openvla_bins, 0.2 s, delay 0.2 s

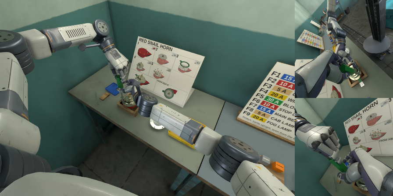R -134 -62 704, -88 -6 47, 38 -69 62, 22, tips 15 21 124, 15 73 125, 6 43 74, -10 40 66, -21 39 59. L -136 -93 675, -1 67 74, -77 -48 43, 11, tips 15 -29 124, 15 -64 125, 7 -45 63, -10 -42 57, -22 -41 51. Base. Head 24 48. Camera 646, 0 -67 -74

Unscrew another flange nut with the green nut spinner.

128 128 128 128 128 128 59 128 128 128 128 128 128 128 128 128 128 128 128 128 128 128 127 128 128 127 76 73 0 128 128 128 128 128 128 128 128 128 128 128 128 128 128 128 128 128 128 128 128
